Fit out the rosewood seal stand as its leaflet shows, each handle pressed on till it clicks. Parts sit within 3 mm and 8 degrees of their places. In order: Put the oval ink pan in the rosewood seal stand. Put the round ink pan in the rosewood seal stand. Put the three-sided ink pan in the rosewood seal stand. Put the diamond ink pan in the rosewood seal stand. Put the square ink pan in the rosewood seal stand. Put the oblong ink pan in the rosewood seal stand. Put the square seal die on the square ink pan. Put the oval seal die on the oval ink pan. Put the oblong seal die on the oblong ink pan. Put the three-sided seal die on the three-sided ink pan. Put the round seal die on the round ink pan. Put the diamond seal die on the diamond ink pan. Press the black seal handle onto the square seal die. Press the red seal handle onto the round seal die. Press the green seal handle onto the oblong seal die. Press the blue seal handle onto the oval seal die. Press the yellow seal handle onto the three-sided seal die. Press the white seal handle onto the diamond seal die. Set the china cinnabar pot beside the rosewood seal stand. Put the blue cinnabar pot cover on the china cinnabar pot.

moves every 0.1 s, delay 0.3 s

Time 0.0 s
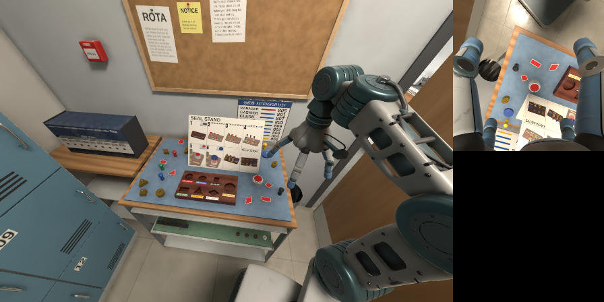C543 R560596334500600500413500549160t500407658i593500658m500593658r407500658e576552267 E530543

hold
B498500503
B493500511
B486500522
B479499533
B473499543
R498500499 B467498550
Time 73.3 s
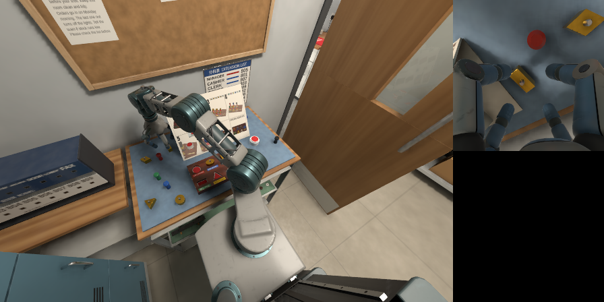C552 R414655384502600500437502577073t500454657i547500657m500546657r454500657e472577345 E474552

hold
R501512501500503500500
R502524502500506500500e501511504
R502526501500505500500
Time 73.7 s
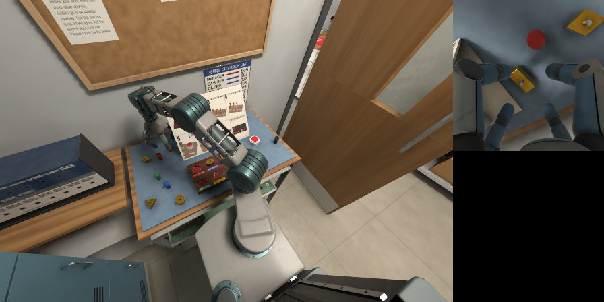C552 R414655384502600500437501577073t500454657i547500657m500546657r454500657e472577345 E474552

R501519500
R500510500
R500504500
hold
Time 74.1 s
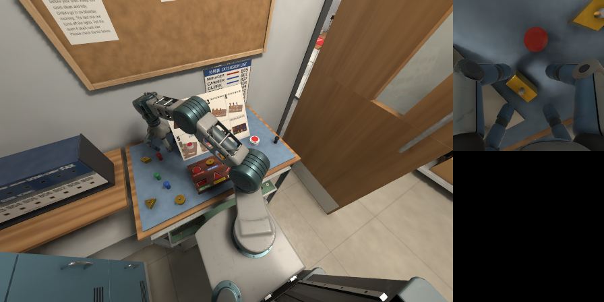C552 R415664385502600500442502581073t500454657i547500657m500546657r454500657e472581346 E474552

hold
Rt500504500i495500500m500495500r505500500
hold
Rt500504500i495500500r505500500
Rt500504500i495500500m500495500r505500500
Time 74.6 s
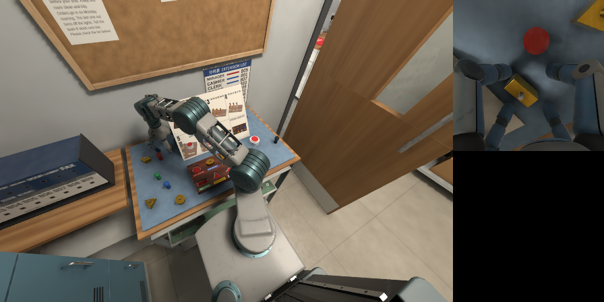C552 R415666385502600500442502581073t500454657i547500657m500546657r454500657e472581347 E474552

Rt500504500i495500500m500496500r505500500
Rt500504500i495500500m500496500r505500500
Rt500501500i495500500m500496500r505500500
Rt500499500i495500500m500496500r505500500
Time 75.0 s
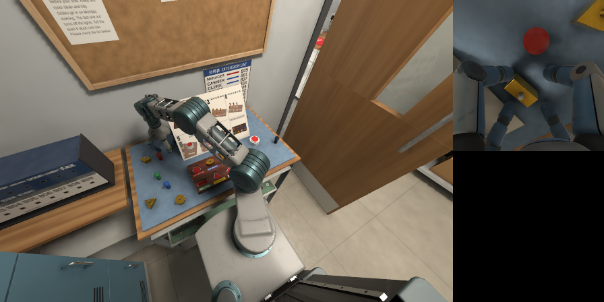C552 R415666385502600500442501581063t500458657i541500657m500541657r459500657e472581347 E474552

Ri495500500m500496500r505500500
Ri495500500m500496500r505500500
Ri495500500m500496500r505500500
Ri495500500m500496500r505500500
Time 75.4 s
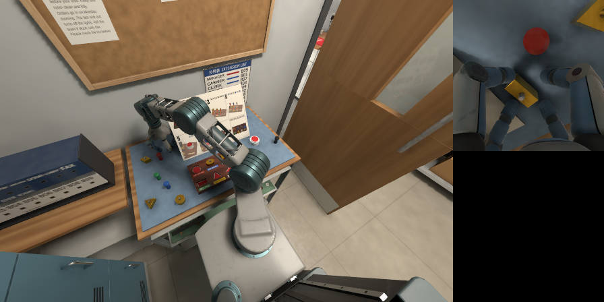C552 R415666385502600500441502581056t500461657i535500657m500536657r465500657e472581347 E474552

Ri495500500m500496500r505500500
Ri495500500m500496500r505500500
Ri495500500m500496500r505500500
Ri495500500m500501500r501500500
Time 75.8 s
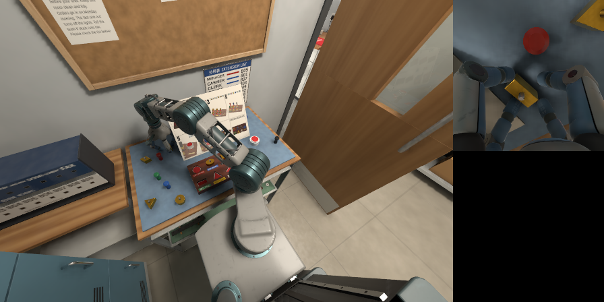C552 R415666385502600500441501581053t500460657i530500657m500532657r470500657e472581347 E474552

Ri495500500r499500500
Ri495500500
Ri495500500
Ri495500500
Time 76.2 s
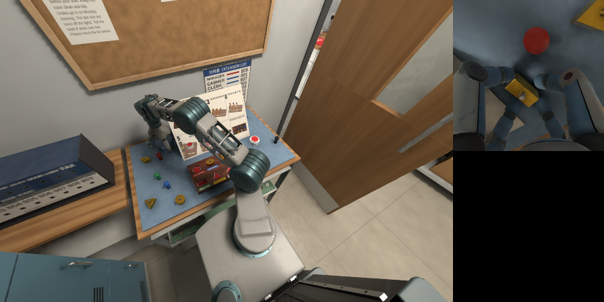C552 R415666385502600500442501581049t500460657i524500657m500528657r475500658e472581347 E474552

Ri495500500
Ri495500500
Ri495500500
Ri495500500
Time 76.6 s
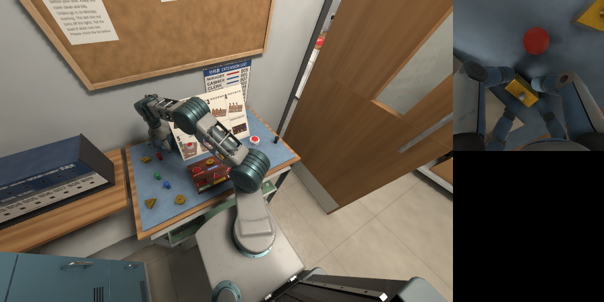C552 R415666385502600500441501581051t500460657i519500657m500530657r473500658e472581347 E474552

Ri495500500
Ri499500499r502500499
Rt500504499i494500496m500494498r507500497
Rt500509498i488500492m500487495r515500494
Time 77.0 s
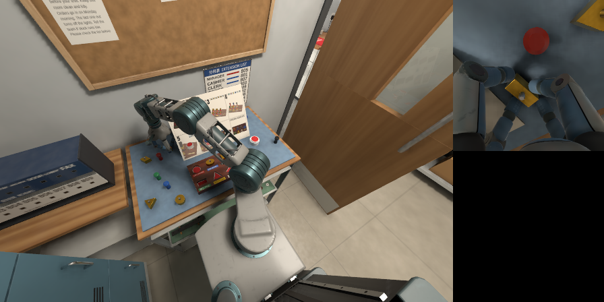C552 R415666385502600500441501581051t500460657i513500658m500530657r473500658e472581347 E474552

Rt500514496i480500488m500480491r521500490
Rr521500490
Rm500485493
hold
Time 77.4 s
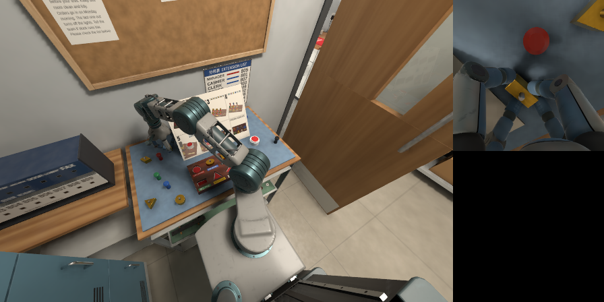C552 R415666385502600500442502581044t500462657i511500656m500525656r475500657e472581347 E474552

hold
R499489495500494500500
R497477488500488500500
R497468476501481500500
R499465466500476500500
R508468459500474499500
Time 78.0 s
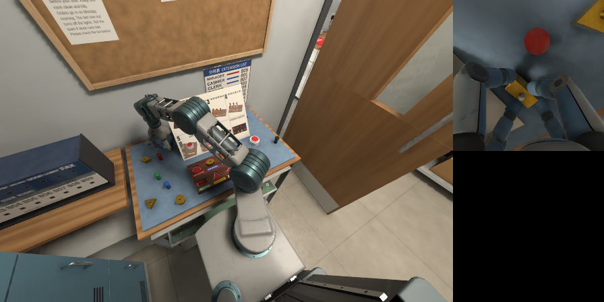C552 R415664384502600500439502579042t500463657i511500656m500525655r475500657e472581346 E474552

R519474458500474499500
R531485461500475499500
R541495467500476499500
R548503472500476499500
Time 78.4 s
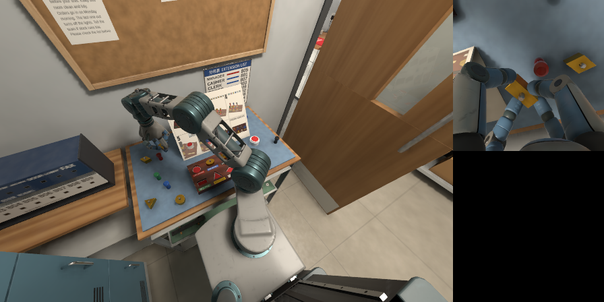C552 R415651371502600501416501555042t500463657i511500656m500525655r475500657e477571338 E474552

R550506475499476499500
R550509476499477499500
R550511477499478499500
R549511475500478499500
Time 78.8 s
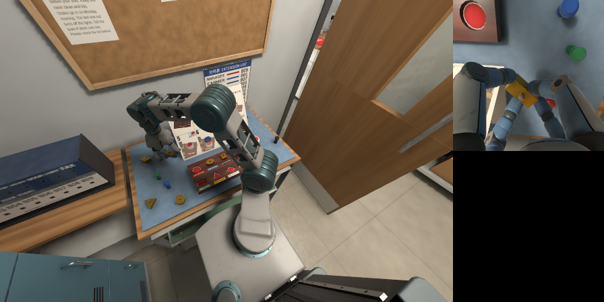C552 R431648356501600503402501521042t500463657i511500656m500525655r475500657e494560329 E474552

R547510473500478499500
R543509467500478499500
R537509463500479499500
R528508465500483499500i482499489m500486494r521499490e524497485
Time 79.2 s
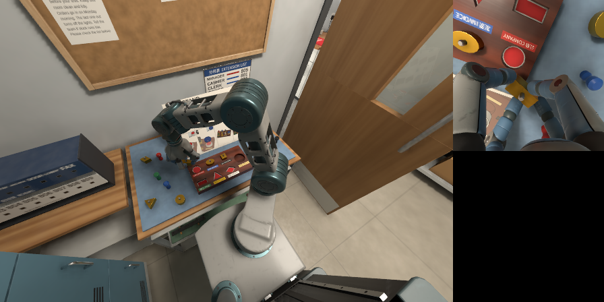C552 R453652346501600504401501487042t500463657i511500656m500525655r475500657e513554322 E474552

R518507471499488499500e515499489
R509504483499493499500
hold
hold
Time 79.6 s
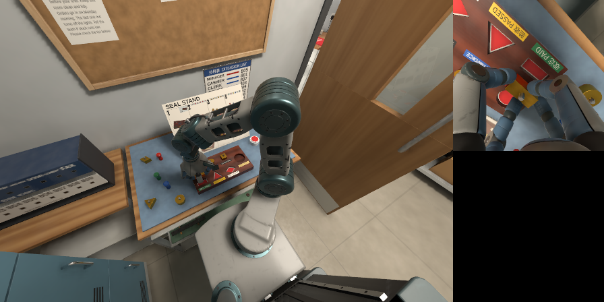C552 R469656331500600505409502458042t500463657i511500656m500525655r475500657e527550315 E474552

hold
R500503499500501500500
R500506498
R500508499501501500500
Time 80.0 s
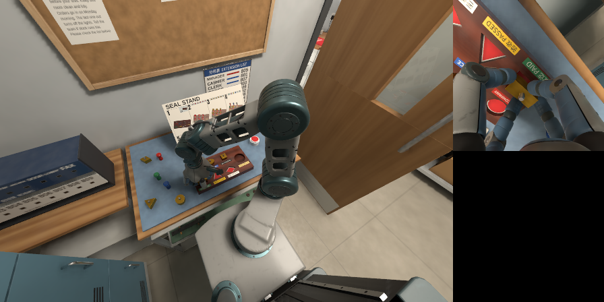C552 R471657327500600504412502452042t500463657i511500656m500525655r475500657e529550313 E474552

R500507500i482499489r521499489
R500504500i482499489r521499489
Ri482499489r521499489
R500500500i482499489r521499490
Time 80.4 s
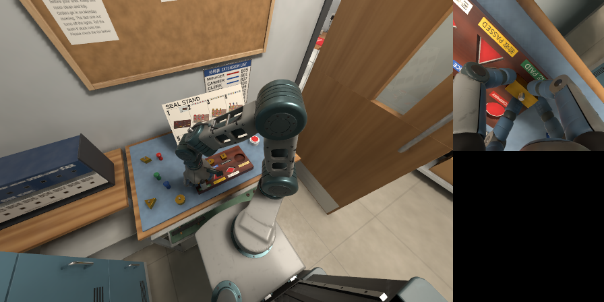C552 R471659327500600504412502453042t500463657i511500656m500525655r475500657e527551313 E474552

Rt500512496i482499489r521499490
Rt500509497i486499492m500490496r516499493
R500501500t500503499i495500498m500496499r506500498
Rt500499500i501500500m500501500r499500500
Rt500497500i503500500m500503500r497500500
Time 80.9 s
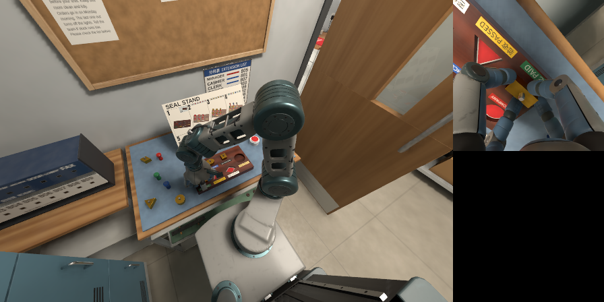C552 R471661327500600505412503453042t500463656i511500656m500525655r476500657e526551314 E474552

R500498500t500495500i505500500m500505500r495500500
R499488500
R496477498t500498500i506500500m500505500r495500500
R483470493499502500500t500502501i517500501m500505501r493500500
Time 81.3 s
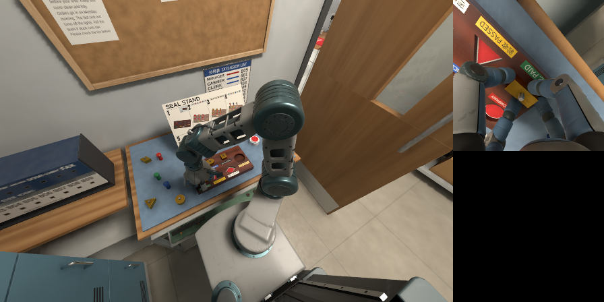C552 R471661327500600505412503453047t500461657i512500656m500527656r473500657e526551314 E474552

R468470487499504500500t500505501i520500501m500505501
R457478483499505500500t500505500m500505501
R452487480499505500500t500504500i510500500r498500500
R449493479499505500500m500502501
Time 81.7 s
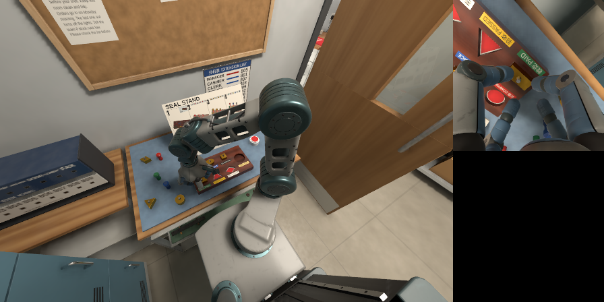C552 R466651325500600504411502455054t500459657i523500657m500532656r467500657e529550313 E474552

R448498479498505500500r499500500
R449501479498506500500
R450504479499506501500e454514496
R451509480499505501500e456519494
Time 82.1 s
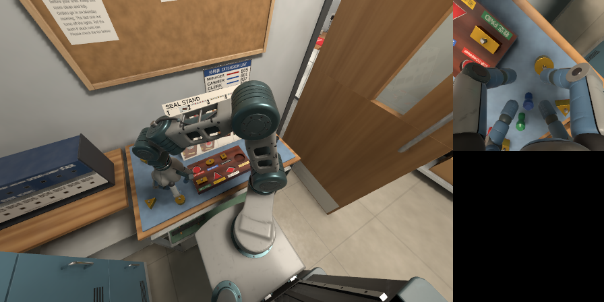C552 R446645316501600503408502462054t500463657i536500657m500536657r464500657e514552314 E474552

R454515481499505501500e458519494
R466521486499504502500
R479523491t500499500
R492514497
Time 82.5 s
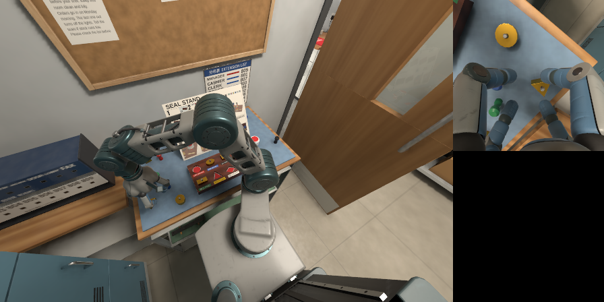C552 R427647308501600501405502469054t500464657i537500657m500537657r463500657e494558313 E474552

R498505500
hold
R501500500500500500500
hold
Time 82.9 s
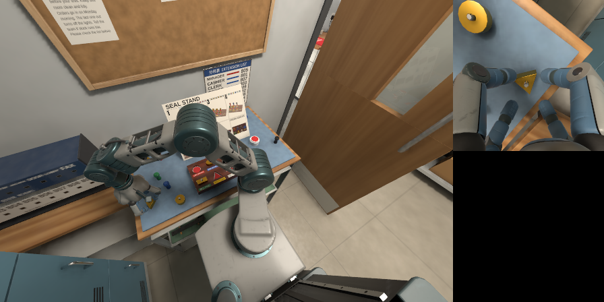C552 R416655304500600500404500473054t500463657i537500657m500537657r463500657e483563311 E474552

R500502500t500505500i496500500m500495500r505500500
R500512500
R500523500i496500500m500495500
R499525500t500505500i496500500m500495500r505500500
R500520500t500505500i496500500m500495500r505500500
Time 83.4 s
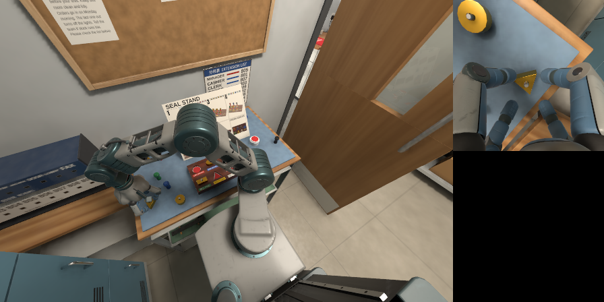C552 R416655304500600500404500473053t500463657i536500657m500536657r464500657e483563311 E474552

R500510500i496500500m500495500
R501503500t500505500i496500500m500495500r505500500
Rt500505500i496500500m500495500r505500500
Rt500505500i501500500m500495500r500500501
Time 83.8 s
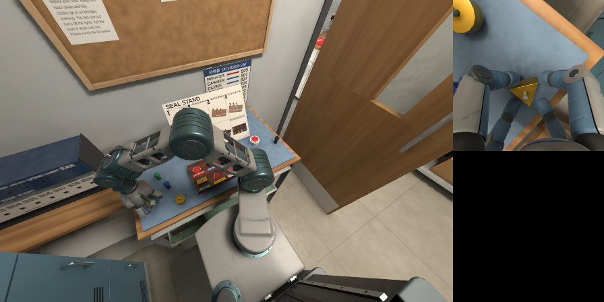C552 R416665304500600500404500473040t500470657i531500657m500530657r470500657e480566311 E474552

Rt500505500i501500500m500495500r499500500
Rt500505500m500495500
Rt500505500m500495500r500500499
Rt500502499i496500499m500496498r506500498
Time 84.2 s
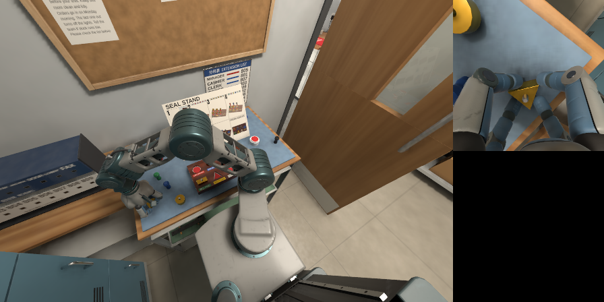C552 R416666304500600500404500473029t500476657i529500658m500524657r472500658e480566311 E474552

Rt500506496i489500495m500489494r513500495
Rt500510494i482500492m500482490r519500492
Rt500509495i485500494m500484492r517500493
Ri487500495m500486493
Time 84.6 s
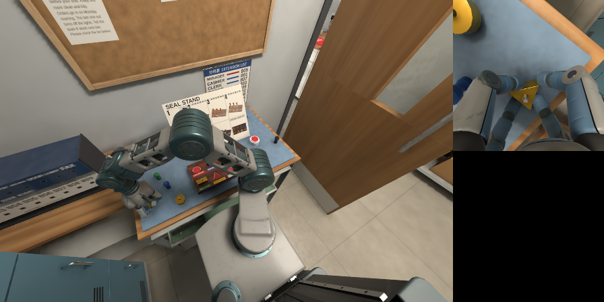C552 R416666304500600500404500473023t500479658i529500657m500521658r472500658e480566311 E474552

R500497500
R501486501500501500500t500507497
R505474503500502500500
R516466507500505500500
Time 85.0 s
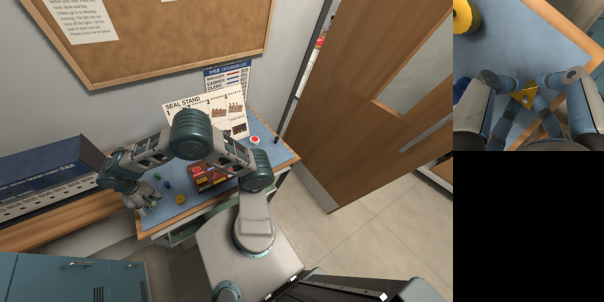C552 R416666304500600500404500473020t500480656i527500656m500520657r473500657e480566311 E474552

R528465512500509500500t500509496i486500494m500484492r518500492
R538471517500513500500t500509495i485500494m500483491r523500489
R544479520500515499500t500510495i485500493m499482490r527500487
R547487521500516499500i488500495m499481490r526500488
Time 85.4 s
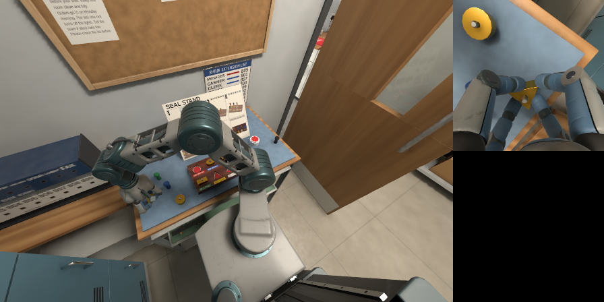C552 R421654306500600500402500478018t500481656i526500656m500519656r471500658e486562312 E474552

R548492521500516499500t500507497i494500498m499480490
R549495522501516499500i496500499m498480490
R548498522501516499500i496501499m498480489r524501488
R548500521500516499500i496501498m497479488r524501488
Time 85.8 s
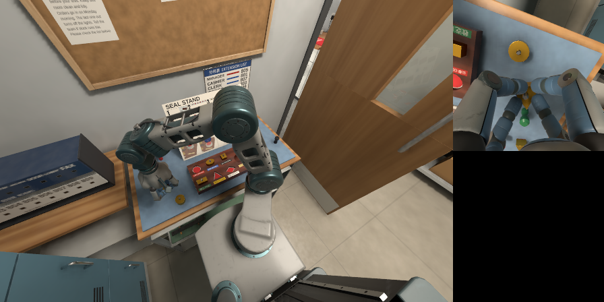C552 R440646314499600500400499500015t500485654i518500653m500520656r473500658e504555315 E474552

R548501521500516499500t499505498i497501498m497480489r524501488
R548503522500516500500t499505498i497501498m496480489r524501488
R547506522500516500500t499505498i497501499m496480490r524501488e535498489
R546511521500516499500t499505498i497502499m496480489r524502488e529500488
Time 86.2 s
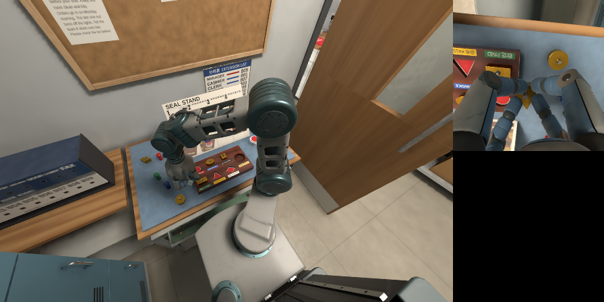C552 R460646324500600501403500524015t500485654i518500654m500519656r473500658e523550315 E474552

R543515518501514499500t499505498i497502499m495480489r525502488e522500491
R531521514501510500500t499505497i497502498m495480488r525502487
R519523509500506500500t499505497i497502498m495480488r525502487
R508515504500503499500t499505497i498502499m494480489r525502487
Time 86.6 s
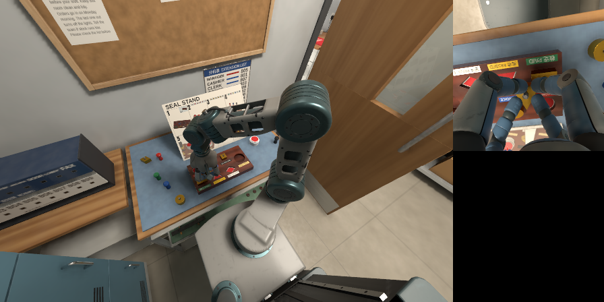C552 R480649333500600501411500546015t500485655i518500654m500519656r473500658e538549311 E474552

Rt499505497i498502499m494480489r525502487
Rt499505498i499502500m494481490r525502487
Rt499505498i499502500m494480489r525502487
Rt499504498i499503500m494480489r525502487
